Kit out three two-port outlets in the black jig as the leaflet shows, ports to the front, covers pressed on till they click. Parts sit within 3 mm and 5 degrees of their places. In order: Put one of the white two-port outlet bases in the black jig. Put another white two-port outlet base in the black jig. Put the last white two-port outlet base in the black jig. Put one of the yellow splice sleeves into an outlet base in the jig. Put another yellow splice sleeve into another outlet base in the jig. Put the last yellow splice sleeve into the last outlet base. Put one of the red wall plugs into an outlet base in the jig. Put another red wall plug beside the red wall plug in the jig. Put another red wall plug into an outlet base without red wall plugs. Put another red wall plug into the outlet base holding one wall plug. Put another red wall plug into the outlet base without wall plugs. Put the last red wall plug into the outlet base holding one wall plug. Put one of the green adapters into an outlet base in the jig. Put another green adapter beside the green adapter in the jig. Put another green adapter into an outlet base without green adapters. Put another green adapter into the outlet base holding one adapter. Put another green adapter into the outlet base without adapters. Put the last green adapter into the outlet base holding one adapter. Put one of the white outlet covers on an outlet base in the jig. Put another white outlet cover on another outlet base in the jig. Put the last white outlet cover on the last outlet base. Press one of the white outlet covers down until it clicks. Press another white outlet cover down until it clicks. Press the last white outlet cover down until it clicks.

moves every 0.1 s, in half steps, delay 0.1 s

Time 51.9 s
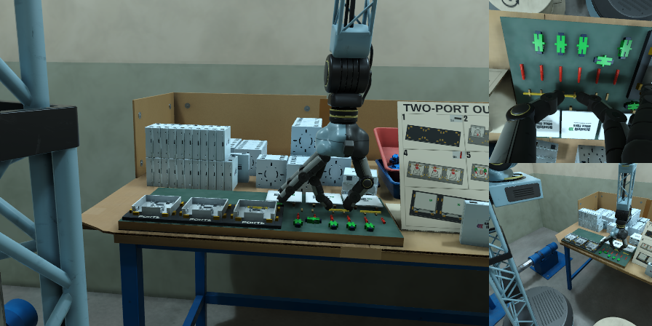C513 R552574484500600500401500512021t500476676i530623659m500521678r470622660e542396443

R500488500i500495504
R499478499i500498502r500503498
R490472499
R476468499503500500500
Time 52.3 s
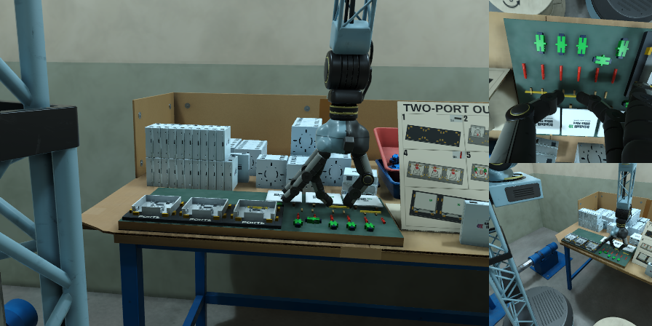C513 R551571483500600500401500512021t500476675i530614666m500521678r470614666e542394443

R455472501506500500500
R431480501507500498500
R418490500507500498500
R417496501506500500500
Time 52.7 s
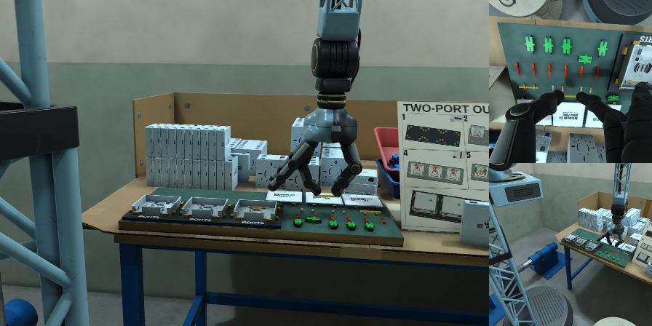C513 R542565484501600504401500512021t500476675i530617664m500521678r470617664e535385449

R421500500506500500500
R418500500506500500500
R409500500507500498500e396494572
R404500500507500498500e393498567
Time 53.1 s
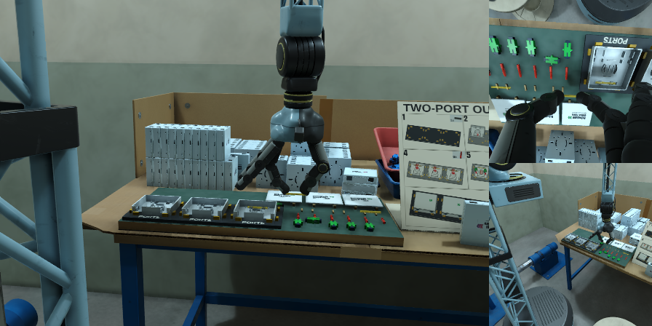C513 R525565484501600509401500512021t500476675i530617664m500521678r470617664e515381466

R402500499507500498500e384502564
R400500499508500500500e387506556
R398502500508500500500e388510549
R402502499507500498500e392512541
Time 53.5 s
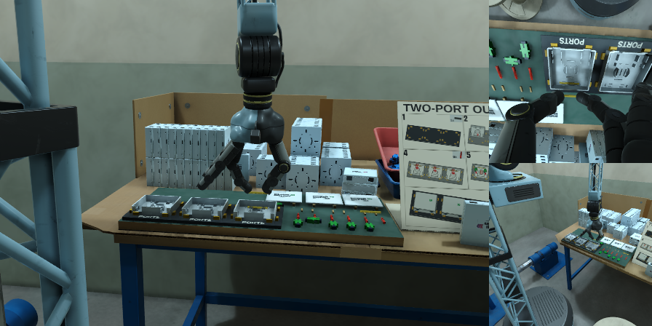C513 R504565484502599515401500513021t500476675i530617664m500521678r470617664e491381479

R405500499507500498500e393512534
R418504500508500500500e412514527
R438510499507500498500e431520520
R462512497504500498500e458520513
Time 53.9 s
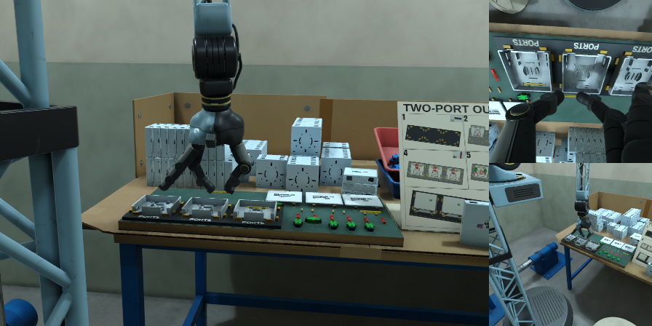C513 R484565485503598521401500513021t500476675i530617664m500521678r470617664e469384487

R482512499503498500500e479516508
R493508502e494510503
Re496504502
hold
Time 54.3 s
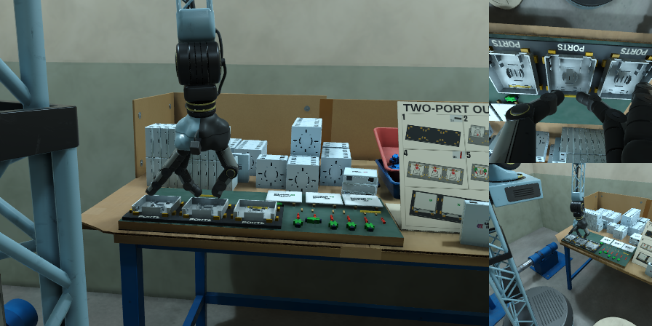C513 R478567485503597523401500512021t500476675i530617664m500521678r470617664e463387489

hold
hold
R501502499
R501506499499502501500
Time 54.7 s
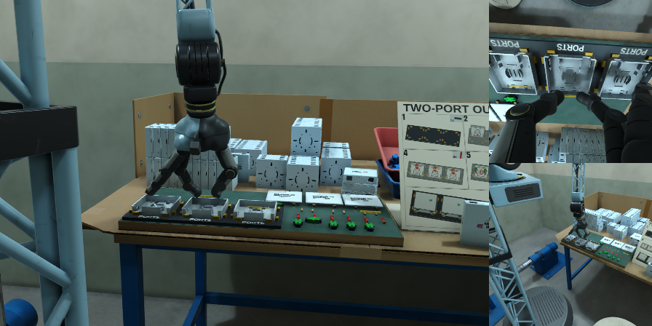C513 R478567485503597523401500512021t500476675i530617664m500521678r470617664e463387489

R503510500
R503512500
R499512499
R499510499
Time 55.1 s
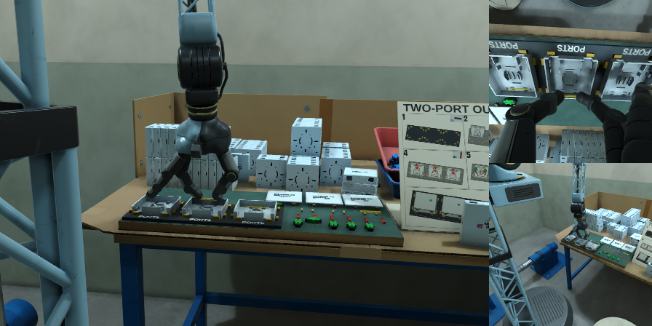C513 R479569484503597523401500513021t500476675i530617664m500521678r470617664e464389489

R500510500
R500510500
R500508500
hold
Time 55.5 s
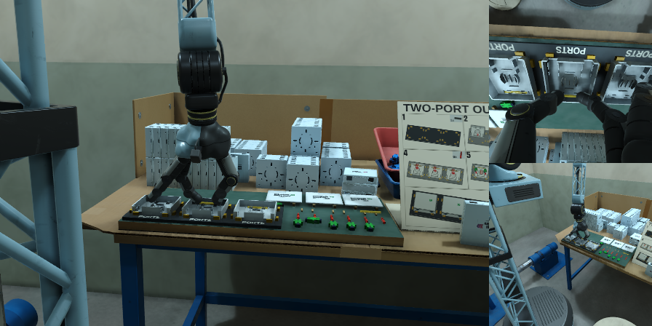C513 R479572484503597523401500513021t500476675i530617664m500521678r470617664e464391490

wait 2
Rt500502500i500502498m500497499
Rt500501500i500504496m500499499r500504497
R500498500t500499500i500505496m500502500r500505496
R500492500t500498500i500510491m500503500r500505496
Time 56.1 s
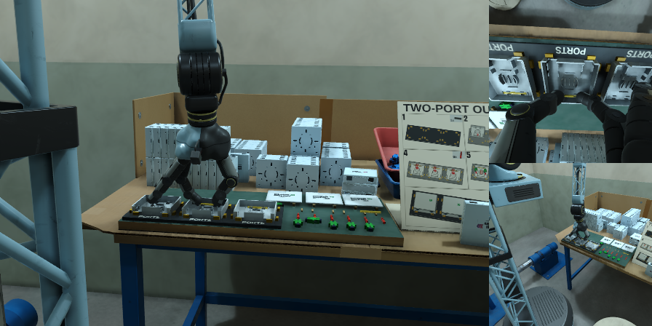C513 R479572484503597523401500513021t500476676i530616665m500521678r470618663e464392490

R500486500i500509492r500505495
R500476500i500505496
R506472500i500505496
R520476499
